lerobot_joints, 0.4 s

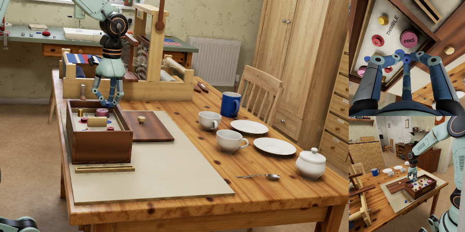R joints 0 0 117 0 51 3, 373 -1 129, 0 0 -100, 100 -6 0, 15, tips 0 -15 145, 13 8 145, -14 8 145. Torso joints 114. Base. Camera -51 -1200 524, 47 83 -31, 88 -45 12
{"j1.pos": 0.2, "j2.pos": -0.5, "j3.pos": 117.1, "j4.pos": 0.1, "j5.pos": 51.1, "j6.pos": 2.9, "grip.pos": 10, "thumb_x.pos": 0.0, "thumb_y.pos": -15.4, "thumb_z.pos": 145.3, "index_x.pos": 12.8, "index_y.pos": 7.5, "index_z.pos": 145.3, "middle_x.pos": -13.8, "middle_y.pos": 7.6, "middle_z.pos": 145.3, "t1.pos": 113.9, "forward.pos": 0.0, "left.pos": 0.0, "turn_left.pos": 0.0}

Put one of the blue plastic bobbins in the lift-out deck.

{"j1.pos": 3.9, "j2.pos": 0.6, "j3.pos": 120.6, "j4.pos": 0.3, "j5.pos": 46.8, "j6.pos": 0.2, "grip.pos": 0, "thumb_x.pos": 0.0, "thumb_y.pos": 1.2, "thumb_z.pos": 136.6, "index_x.pos": -7.9, "index_y.pos": -4.5, "index_z.pos": 131.8, "middle_x.pos": 6.5, "middle_y.pos": -5.1, "middle_z.pos": 132.3, "t1.pos": 113.8, "forward.pos": -0.1, "left.pos": 0.0, "turn_left.pos": 0.0}
